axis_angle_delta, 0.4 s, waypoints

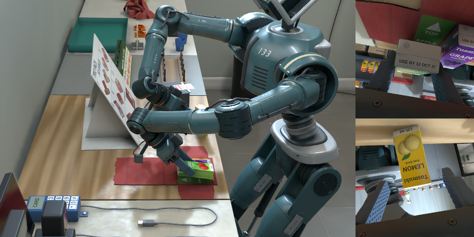R 306 -97 101, -79 -25 -56, 29 -96 0, 76. L 379 195 60, -69 11 -72, -18 -98 2, 49. Base. Camera 777 1634 932, -22 -87 -43, -97 23 3

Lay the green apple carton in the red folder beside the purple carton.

right position: 0.0 -0.1 0.0; rotation: -0.09 0.66 0.75 0.1
left position: 0.0 0.0 -0.2; rotation: 0.89 -0.33 -0.32 0.4; gripper: 4.6
base: -0.1 0.0 0.0
